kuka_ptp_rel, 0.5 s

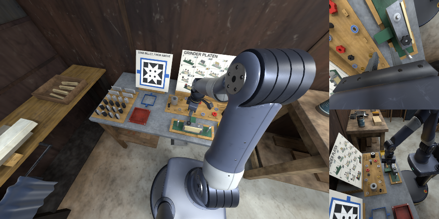R joints -13 30 99 0 52 115, 447 90 117, -1 0 -100, -98 21 1, 36. Torso joints 467. Base. Camera 12 170 703, 57 13 -81, 22 -97 0

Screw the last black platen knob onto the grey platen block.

PTP_REL {A1 2.96, A2 12.36, A3 -16.91, A4 -0.09, A5 4.43, A6 -47.62}
